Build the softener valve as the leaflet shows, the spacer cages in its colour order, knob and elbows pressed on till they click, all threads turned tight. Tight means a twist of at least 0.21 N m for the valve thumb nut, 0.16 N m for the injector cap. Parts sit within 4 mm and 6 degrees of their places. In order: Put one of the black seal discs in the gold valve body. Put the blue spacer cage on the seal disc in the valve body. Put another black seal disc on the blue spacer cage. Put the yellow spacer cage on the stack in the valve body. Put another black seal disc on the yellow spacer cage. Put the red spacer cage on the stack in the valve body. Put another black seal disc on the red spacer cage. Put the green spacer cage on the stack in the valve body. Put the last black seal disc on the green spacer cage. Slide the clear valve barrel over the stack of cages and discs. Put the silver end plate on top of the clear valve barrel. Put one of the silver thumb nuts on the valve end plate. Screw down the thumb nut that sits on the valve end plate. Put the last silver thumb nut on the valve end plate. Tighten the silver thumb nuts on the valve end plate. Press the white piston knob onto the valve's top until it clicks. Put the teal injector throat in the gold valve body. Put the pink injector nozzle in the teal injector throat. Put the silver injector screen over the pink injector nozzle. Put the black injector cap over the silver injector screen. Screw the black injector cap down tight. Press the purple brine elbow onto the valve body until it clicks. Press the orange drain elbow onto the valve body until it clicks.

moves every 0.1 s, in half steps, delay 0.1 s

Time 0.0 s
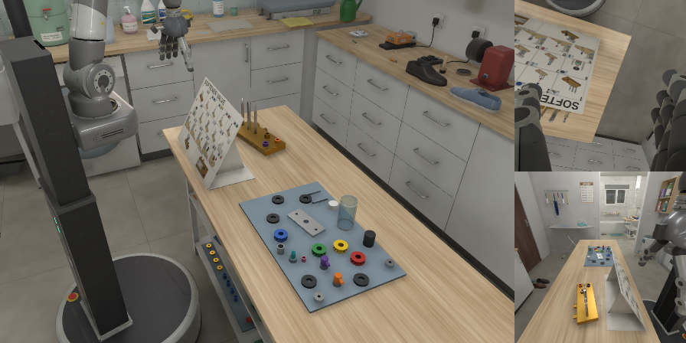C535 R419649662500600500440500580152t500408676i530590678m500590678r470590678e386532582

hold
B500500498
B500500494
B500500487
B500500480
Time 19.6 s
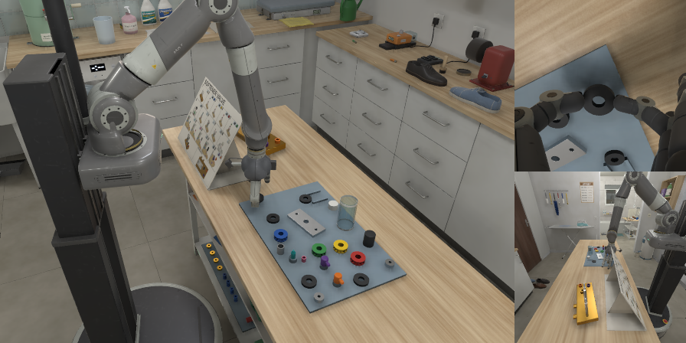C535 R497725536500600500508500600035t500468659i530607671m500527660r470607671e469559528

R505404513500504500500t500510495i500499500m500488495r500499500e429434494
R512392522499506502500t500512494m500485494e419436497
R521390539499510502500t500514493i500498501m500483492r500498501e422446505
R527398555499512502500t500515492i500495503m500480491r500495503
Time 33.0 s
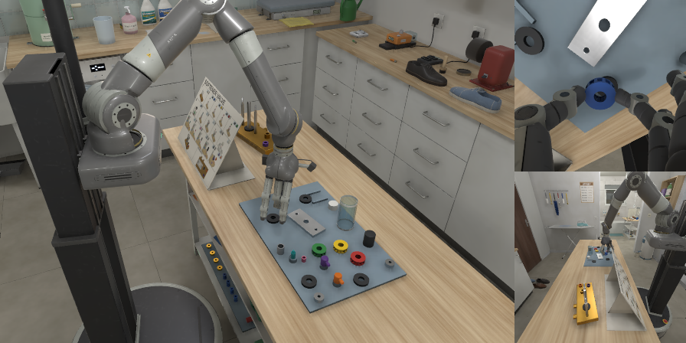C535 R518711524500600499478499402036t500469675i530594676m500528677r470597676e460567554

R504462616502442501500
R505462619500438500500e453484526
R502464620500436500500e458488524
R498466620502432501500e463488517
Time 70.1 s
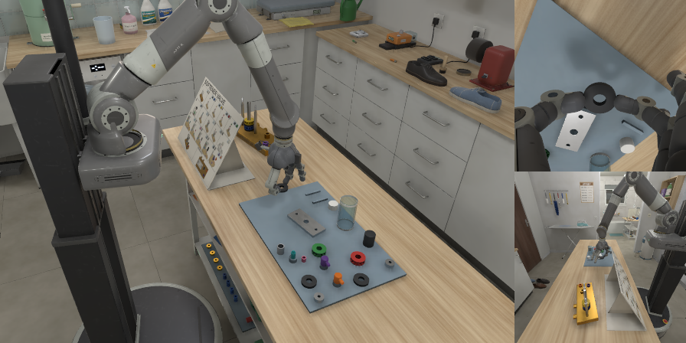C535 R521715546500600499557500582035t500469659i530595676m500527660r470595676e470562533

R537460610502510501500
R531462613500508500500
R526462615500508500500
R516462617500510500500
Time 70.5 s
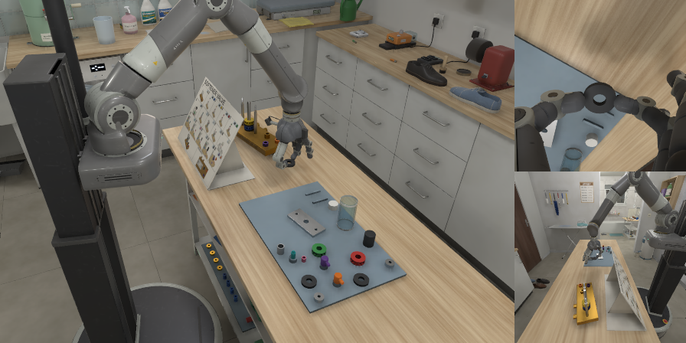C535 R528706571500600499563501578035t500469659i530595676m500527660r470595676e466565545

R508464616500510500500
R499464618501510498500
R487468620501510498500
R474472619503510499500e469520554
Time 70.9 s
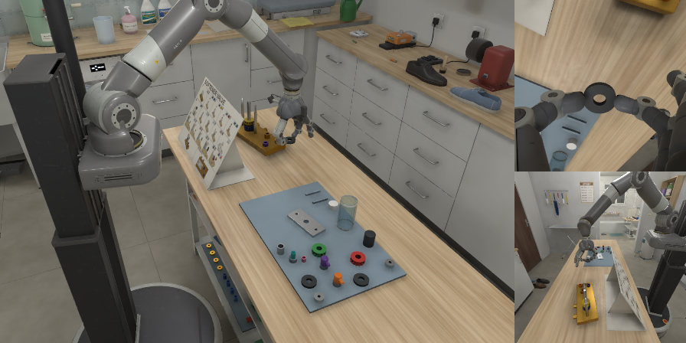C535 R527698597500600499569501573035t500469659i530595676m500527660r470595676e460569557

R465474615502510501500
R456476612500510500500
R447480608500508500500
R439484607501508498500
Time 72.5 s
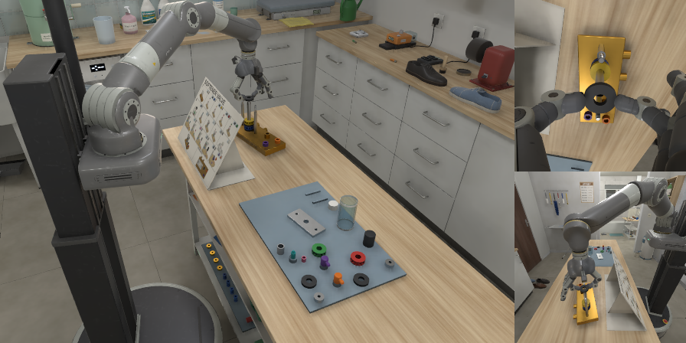C535 R489691663500600500580500560034t500470658i530595676m500528660r470595676e439589584

R500502500t500512493i500495502m500482492r500495502
R501512498t500509495i500494503m500487495r500494502
R499522497503500499500t500508495i500497501m500488495r500498501
R499530497t500508496i500501500r500501500
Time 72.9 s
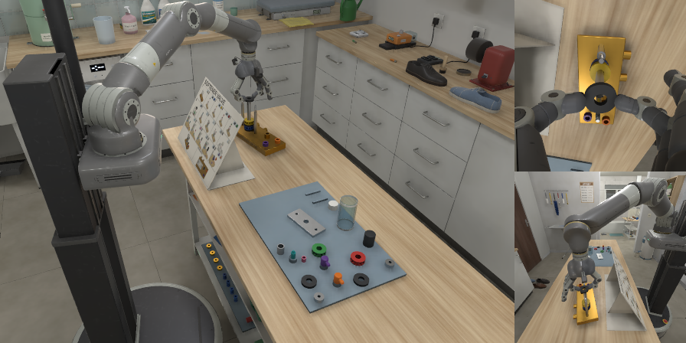C535 R489693662500600500580500560035t500470658i530590678m500528661r470590678e439590585

R498536499i500503499r500503499
R500554500
R502566501
R502566501i500501499r500502499
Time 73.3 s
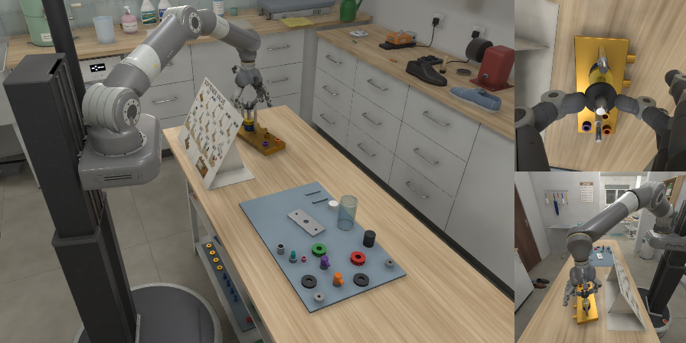C535 R489705662500600500580500560034t500470657i530593677m500528661r470593677e440595586

R500558500
R500544500t500508497m500488496
R500530500
hold
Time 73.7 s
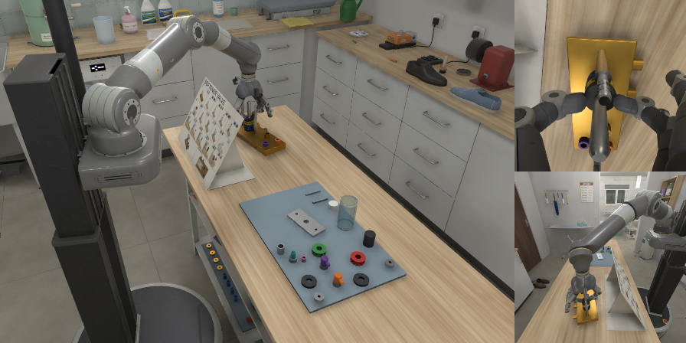C535 R489714663500600501580499560032t500471657i530594676m500526660r470594676e441602588

R499506497t500510496i500501500m500487495
Rt500511495m500484493
Rt500513494m500481492
Rt500510496m500485494
Rt500504498m500494498
Rt500499500m500501500
R498504499t500498500m500502500
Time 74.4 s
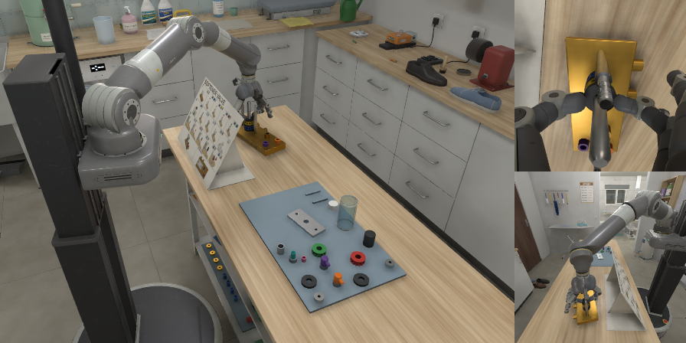C535 R489715663500600501580499560032t500471657i530595676m500527660r470594676e441601588

Rt500496500m500504500
Rt500495501m500505501
R501496498t500491504i500514492m500510504r500514493
R501472498t500493503i500517491m500507503r500517491
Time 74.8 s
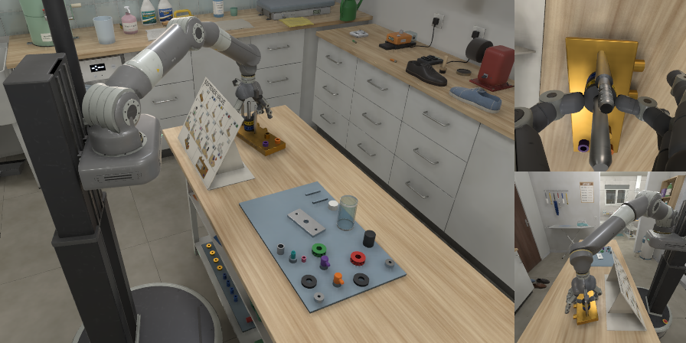C535 R489715662500600501580499560040t500467658i530595676m500531660r470594676e441601588

R502444494i500517490r500517490e489464495
R505416478500496500500i500515489r500516489
R509402458497490501500i500513490r500514490
R517406433497482501500i500510492r500511492
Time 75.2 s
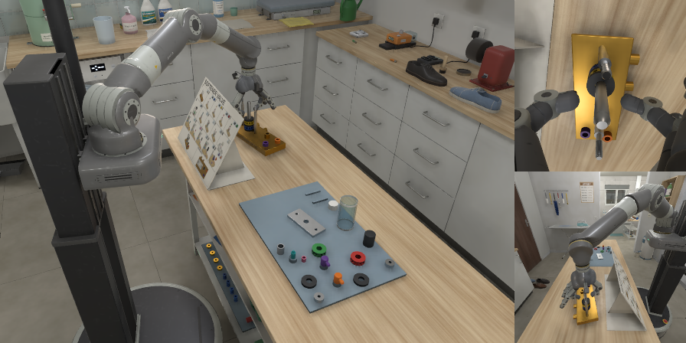C535 R490701659500600501578499562052t500461661i530616664m500536663r470616664e439587584

R522422410500476500500
R524438395500468500500i500503498r500502498
R527450388497460501500
R528464384497454501500r500502498
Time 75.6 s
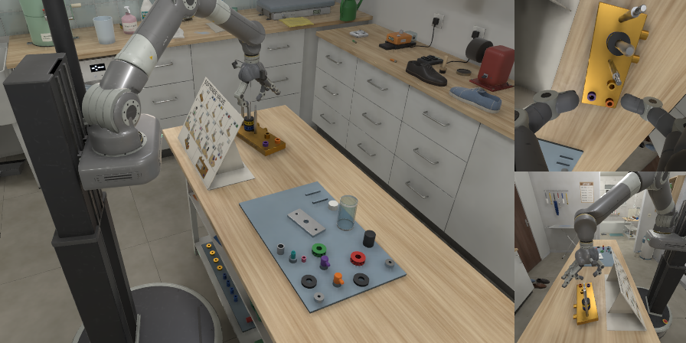C535 R495685639501600502563498577052t500461661i530625657m500536663r470623659e440566569

R530474380497450501500r500503497
R529480378496448500500
R529486378497446501500
R531490379497444501500e517462433
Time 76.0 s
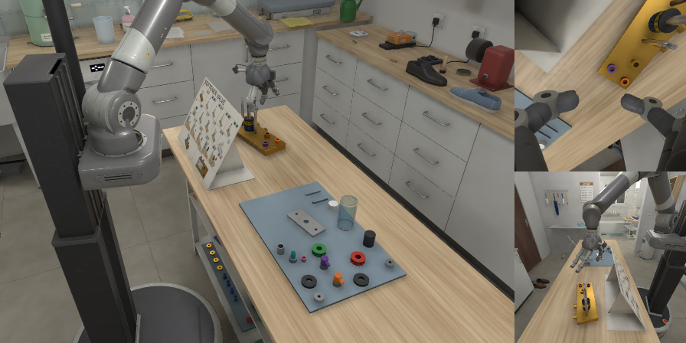C535 R501679613501600501529499596052t500461661i530625657m500536663r470622659e445553552

R535490378497444501500e513466436
R534490380497446501500
R538492382498448499500
R540492382498450499500
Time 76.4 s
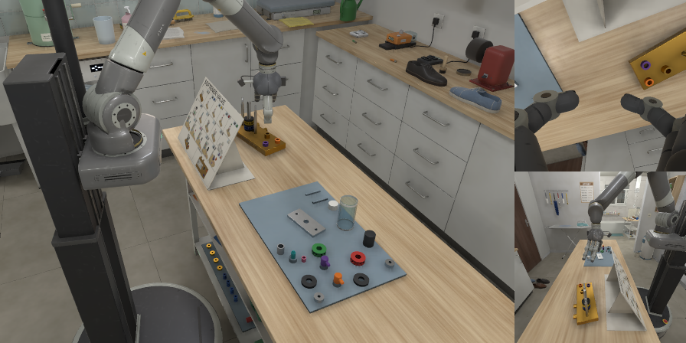C535 R509677587500600501486499599052t500461661i530625657m500536663r470622659e448546537

R542490383497454501500
R544490384497460501500
R547492385500466500500
R551492387500476500500
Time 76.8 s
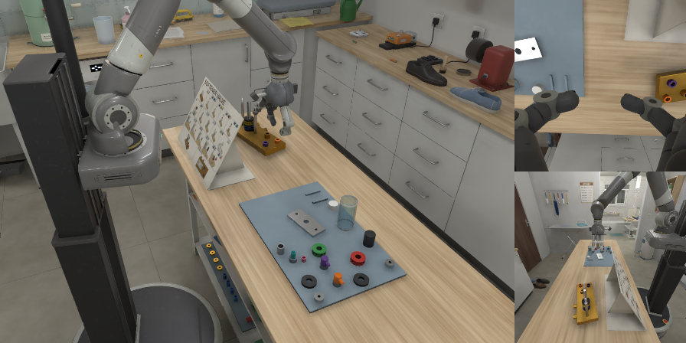C535 R519675561500600500454500589052t500461661i530625657m500536663r470622659e451543523

R553490388498486499500
R554490390
R556492391e523510466
R560492391e526514468
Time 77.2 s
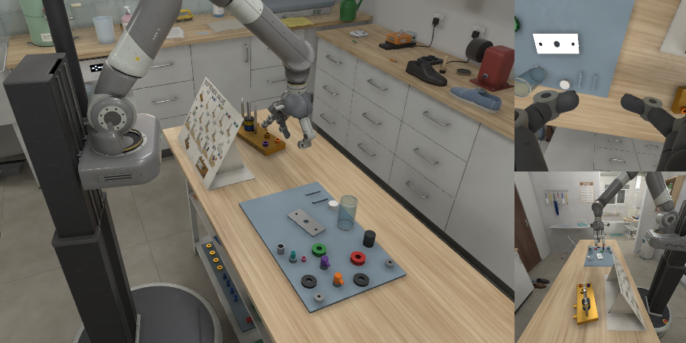C535 R530673536500600500446500584052t500461661i530625657m500536663r470622659e456544514

R562492392e530518465
R563492394e535520463
R563496394e539526462
R565504395e542534461
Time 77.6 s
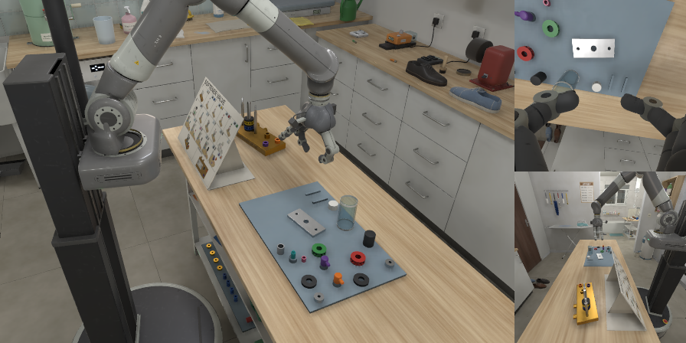C535 R545671513500600500446500584052t500461661i530625657m500536663r470622659e463549505

R567512396e547542459
R565526399e552550459
R561542404e554558458
R553564414e554566458
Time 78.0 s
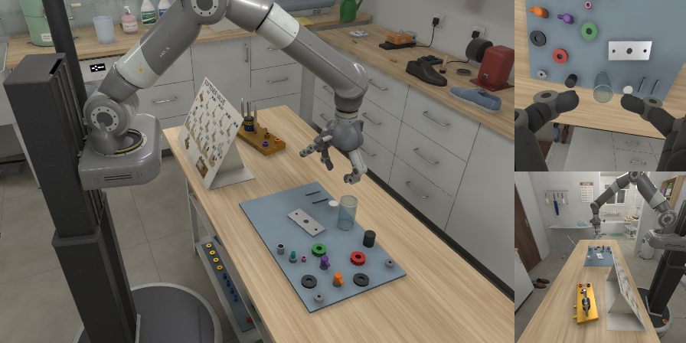C535 R559676490499600500446500584052t500461661i530625657m500536663r470622659e475560496

R549580423e553572461
R540596439e551578467
R531608452e546580472
R522616468e540580477
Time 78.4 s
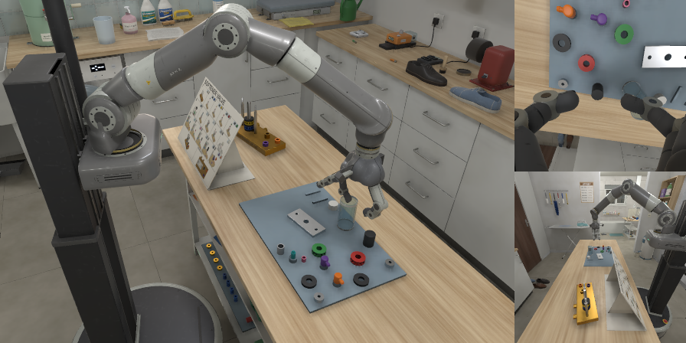C535 R570698473499600500446499584052t500461661i530625657m500536663r470622659e487578488

R515616480e537578485
R508606490
R503588497
R500550500
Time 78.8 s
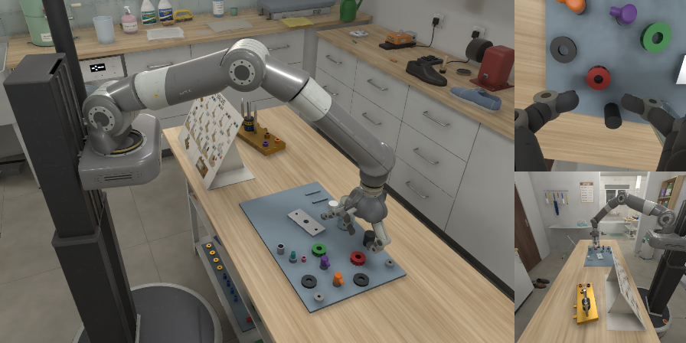C535 R572718469499600500446500584052t500461661i530624657m500536663r470622659e493594485

R499516502
hold
hold
R501500503
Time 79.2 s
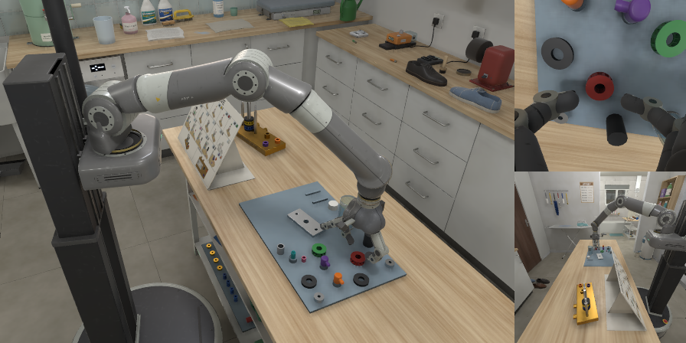C535 R572723469500600500446500584052t500461661i530624657m500536663r470622659e493595485

hold
hold
R499500502
hold
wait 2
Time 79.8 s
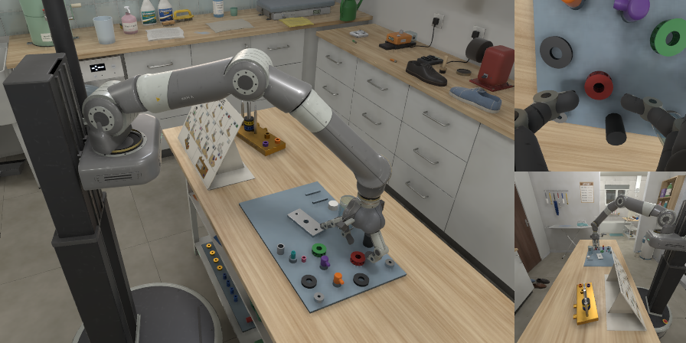C535 R572723470500600500446500584052t500461661i530624657m500536663r470622659e493595485

R500520500
R499542497
R499548497
R501538498500500500500
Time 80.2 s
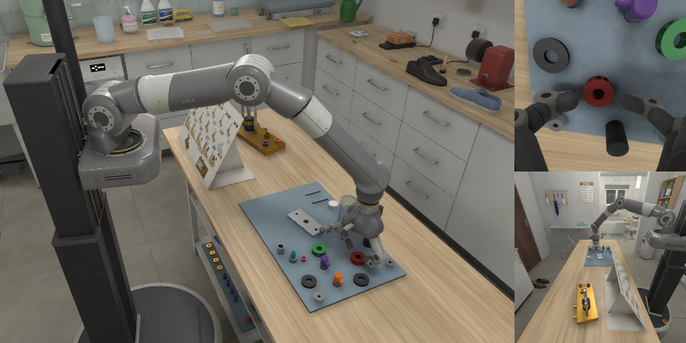C535 R572731469500600500446500584052t500461661i530624657m500536663r470622659e495600485

R499522502
hold
hold
Rt500505497m500496497r500503498
Rm500495497
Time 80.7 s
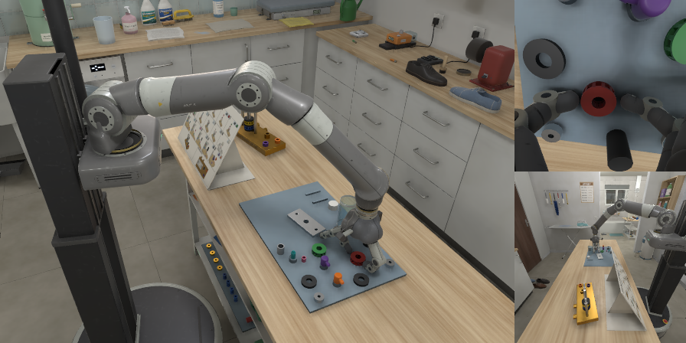C535 R572732470500600500446500584052t500461660i530624657m500536663r470622659e495602485

Rt500505498
Rm500496499
Rm500495500
Rt500501500m500495500
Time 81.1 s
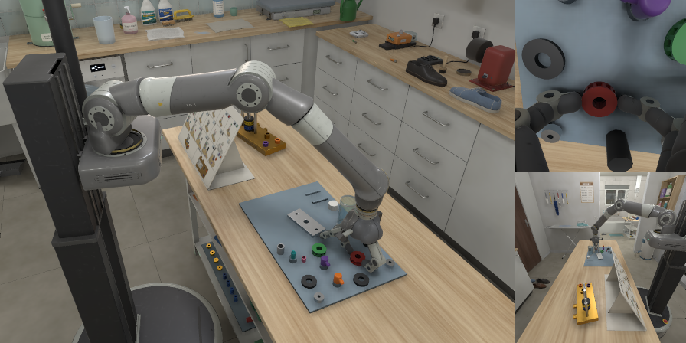C535 R572733470500600500446500584041t500466658i530624657m500531660r470624657e495602485

Rt500506500m500495500
Rt500504499m500497499
Rt500509497i500497503m500489495r500495505
Rt500513495i500493506m500480490r500493506
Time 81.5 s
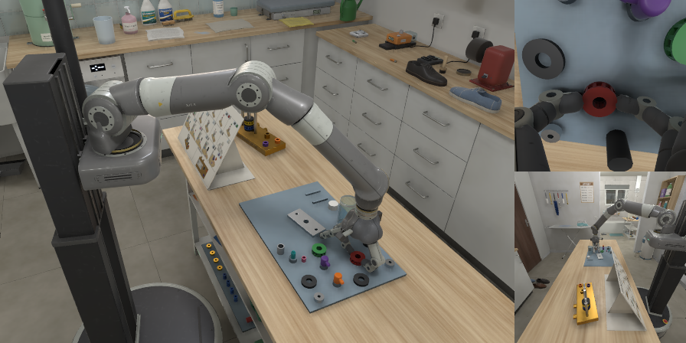C535 R572732470500600500446500584037t500468658i530624657m500528660r470625657e495602485

Rt500514494i500491508m500477488r500493506
R500496500t500514494i500492506m500477489r500490508
R500492500i500492506r500493505
R501488498i500493505r500494504
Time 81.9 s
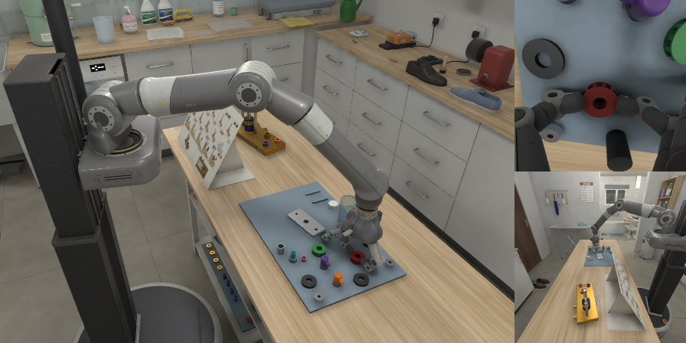C535 R572732470500600500446500584034t500470657i530614666m500527659r470613666e495602485

R501482498
R500474500
R500468500
R500478500
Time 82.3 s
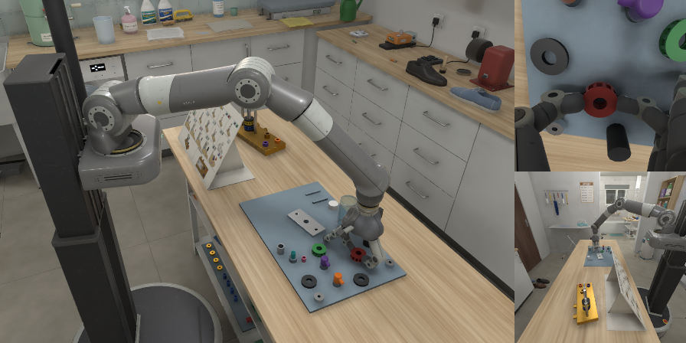C535 R572727470500600500446500584034t500470657i530606671m500527659r470604673e494598485

Ri500502499r500504497
hold
hold
R499500502
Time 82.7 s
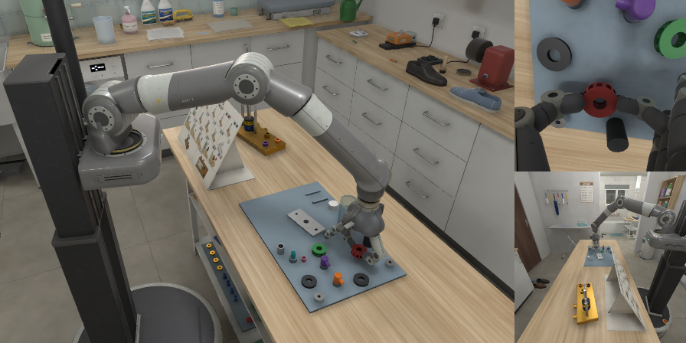C535 R572726469500600500446500584034t500470657i530607671m500527659r470602674e494597485

hold
R499478502
R499436502
R496400505
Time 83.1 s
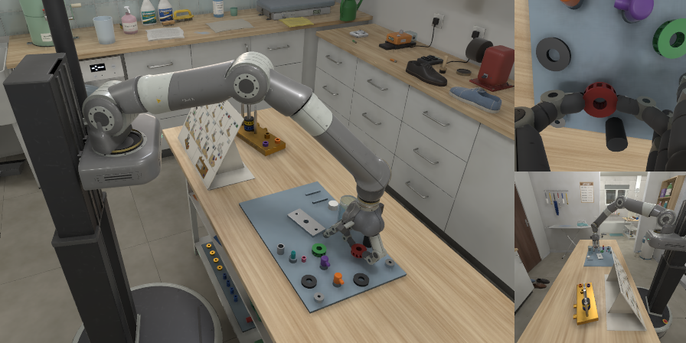C535 R572722470500600500446500584034t500470657i530608670m500527659r470602674e493593485

R492384510
R488380519501502503500
R485378526501504503500e463422528
R476382538499506502500
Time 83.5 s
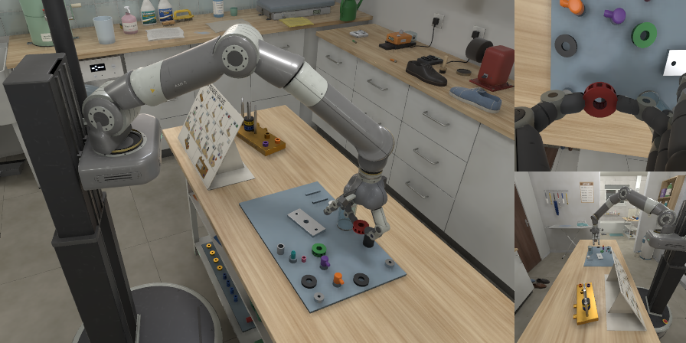C535 R570697473500600500447500585034t500470657i530608670m500527659r470602674e485575489

R469388550499508502500
R459400563501510503500
R451416577501514503500
R444436589499518502500
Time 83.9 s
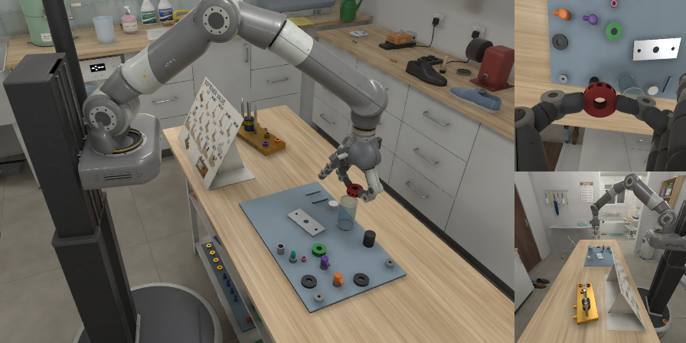C535 R562673484501600500453500588034t500470657i530608670m500527659r470602674e473557497

R439456600499520502500
R434476607501522503500
R432492608501524503500
R432506606501526503500
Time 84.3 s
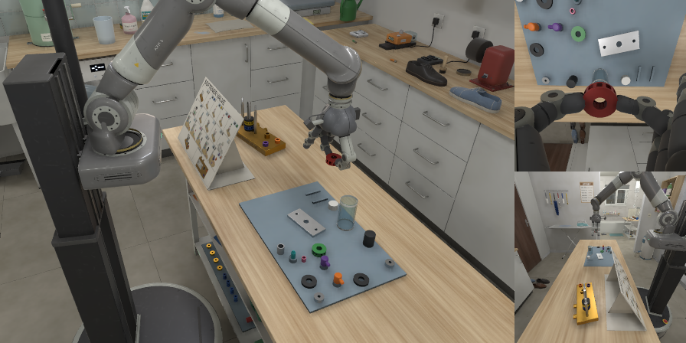C535 R548665507501600500468500595034t500470657i530608670m500527659r470602674e460547507

R434514607501526503500
R438516608501528503500
R440516609499530502500e470490551
R440518609499530502500e472494551
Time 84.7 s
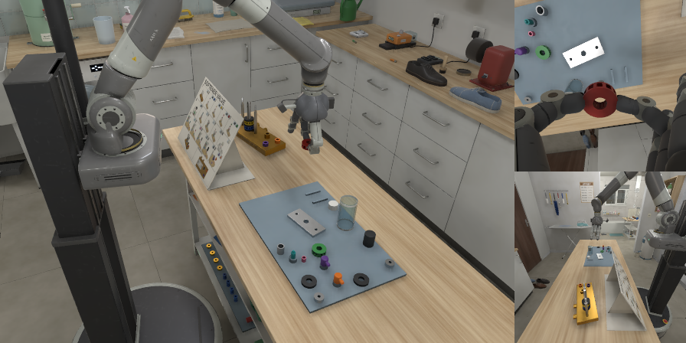C535 R534668530500600500489500599034t500470657i530608670m500527659r470602674e453543517

R443518613502530501500e476496548
R445516612502530501500
R449516613502530501500
R450518616500530500500
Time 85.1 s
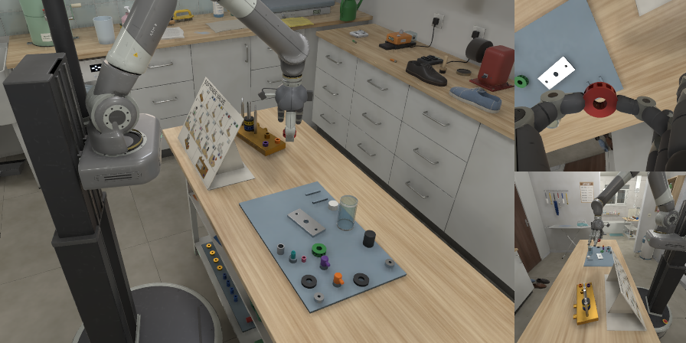C535 R521672555500600500513500599034t500470657i530608670m500527659r470602674e448543528

R454518617500530500500
R456518618502532501500
R459516615502532501500
R460516618502530501500
